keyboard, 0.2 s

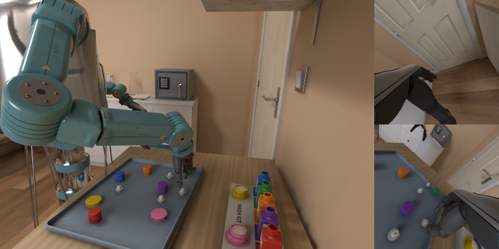R -5 358 613, 0 100 0, 31 0 95, 22, tips 15 21 124, 15 72 126, 6 44 74. L -276 375 1274, 0 100 0, -93 0 -38, 96, tips 15 12 123, 21 -106 124, 4 -106 125. Base. Camera 419, 1 28 96, 100 -2 0

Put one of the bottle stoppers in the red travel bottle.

R> a1 f1 x2 thumb 1 -3 0 index 0 1 0
